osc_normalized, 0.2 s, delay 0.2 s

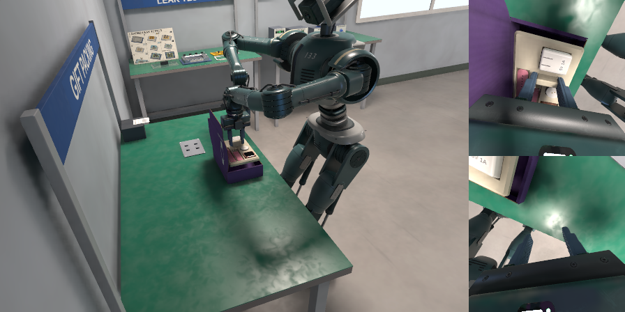R 322 -173 114, 0 0 -100, 64 -77 0, 60. L 401 -9 102, 1 0 -100, -100 0 -1, 38. Base. Camera 717 1051 718, -23 -82 -53, -95 31 -6

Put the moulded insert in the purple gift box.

[0.000, 0.000, 0.000, 0.000, 0.000, 0.000, -0.08, 0.003, 0.001, -0.157, 0.000, 0.000, 0.000, 0.35, 0.000, 0.000, 0.000]
